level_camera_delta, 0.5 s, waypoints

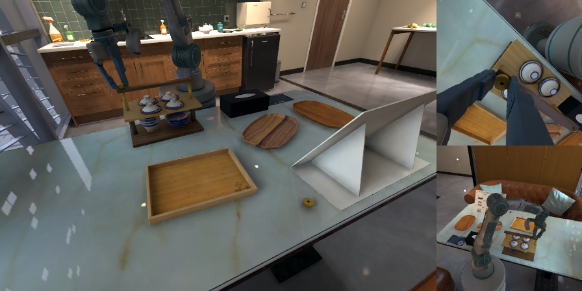R -363 218 750, 7 99 8, 68 -11 72, 26. Base. Camera 1187, -2 56 83, 100 3 0

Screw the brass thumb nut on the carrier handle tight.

R504500486499629501474 B500499500
